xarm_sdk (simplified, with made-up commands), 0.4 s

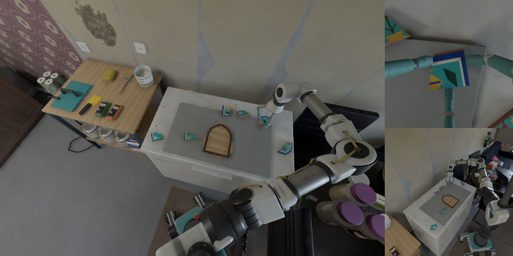R 371 -689 63, 4 -6 -100, -92 -38 -1, 54, tips 0 -33 199, 29 17 199, -29 17 199. Base. Camera 124 -45 932, 42 -22 -88, -47 -88 -1
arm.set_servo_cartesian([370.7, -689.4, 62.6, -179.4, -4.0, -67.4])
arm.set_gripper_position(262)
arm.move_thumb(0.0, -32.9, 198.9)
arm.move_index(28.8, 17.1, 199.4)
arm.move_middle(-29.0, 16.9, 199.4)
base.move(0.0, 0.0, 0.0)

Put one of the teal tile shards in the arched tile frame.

arm.set_servo_cartesian([374.4, -612.4, 95.0, -187.9, -23.6, -32.5])
arm.set_gripper_position(189)
arm.move_thumb(0.0, -28.5, 198.1)
arm.move_index(22.5, 13.1, 198.1)
arm.move_middle(-22.6, 13.2, 198.1)
base.move(0.0, 0.2, 0.0)
